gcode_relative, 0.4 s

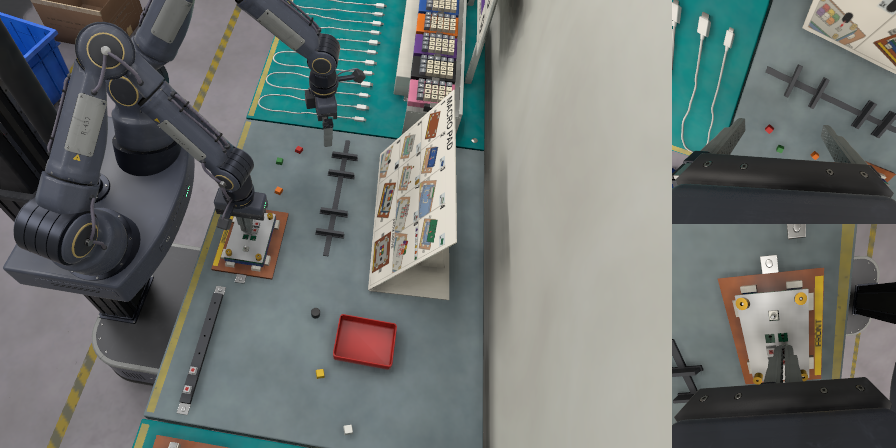R 338 7 852, 0 0 -100, -100 0 0, 3. L 477 299 927, 1 0 -100, 34 -94 1, 110. Base. Camera 636 -608 1912, -7 53 -85, 99 16 2

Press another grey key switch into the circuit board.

T1 G91 G1 X-0.9 Y0.2 Z-5.8 A0.0 B0.0 C0.0 S0.0
